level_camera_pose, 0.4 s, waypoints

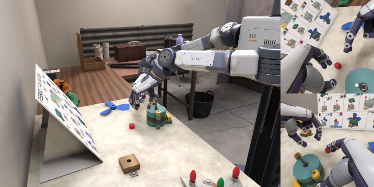R 23 373 841, 40 65 -65, -84 -2 -54, 96, tips 15 -11 123, 24 105 124, 6 106 125, -10 41 66, -21 39 60. L 3 358 734, 0 100 0, 100 0 -9, 33, tips 15 -23 124, 24 -71 125, 7 -71 125, -10 -40 66, -22 -39 59. Base. Camera 462, -1 38 92, 100 2 0
R506593460540565435416498446096t500500500i500500500m500500500r500500500l500500500 L501589433500600500600500491033t500500500i500500500m500500500r500500500l500500500 B500500500

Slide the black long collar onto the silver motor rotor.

R500594473526588460418498442096t500501500 L489599434500600500598500480033
